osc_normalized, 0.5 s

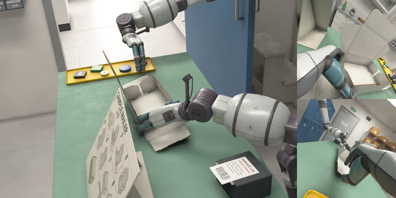R 600 -480 930, 9 50 -86, 14 85 51, 37, tips 22 29 153, 30 86 154, 6 87 154. L 662 -113 913, -13 -86 -49, -97 1 24, 119, tips 21 18 148, 30 -142 146, 6 -143 147. Base. Camera 1037 1036 1675, -25 -83 -50, -94 34 -9

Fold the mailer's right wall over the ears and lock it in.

[-0.012, 0.200, -0.166, 0.249, -0.039, 0.178, 0.37, 0.000, 0.000, 0.000, 0.000, 0.000, 0.000, 0.000, 0.000, 0.000, 0.011, 0.000, 0.014, 0.001, 0.044, -0.005, -1.00, 0.000, 0.000, 0.000, 0.000, 0.000, 0.000, 0.000, 0.000, 0.000, 0.000, 0.000, 0.000]
